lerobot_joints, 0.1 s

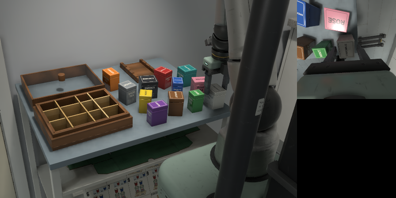R joints -2 21 -34 130 21 34 -45, 373 -180 66, 0 0 -100, -6 -100 0, 64. Torso joints 475. Base. Camera -416 553 620, 75 -44 -50, -48 -88 4
{"j1.pos": -1.7, "j2.pos": 21.5, "j3.pos": -33.9, "j4.pos": 129.6, "j5.pos": 21.2, "j6.pos": 33.9, "j7.pos": -44.8, "grip.pos": 58, "t1.pos": 475.2, "forward.pos": 0.0, "left.pos": 0.0, "turn_left.pos": 0.0}

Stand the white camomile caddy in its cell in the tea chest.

{"j1.pos": -1.7, "j2.pos": 21.4, "j3.pos": -33.9, "j4.pos": 129.7, "j5.pos": 21.2, "j6.pos": 33.9, "j7.pos": -44.7, "grip.pos": 35, "t1.pos": 475.2, "forward.pos": 0.0, "left.pos": -0.1, "turn_left.pos": 0.0}
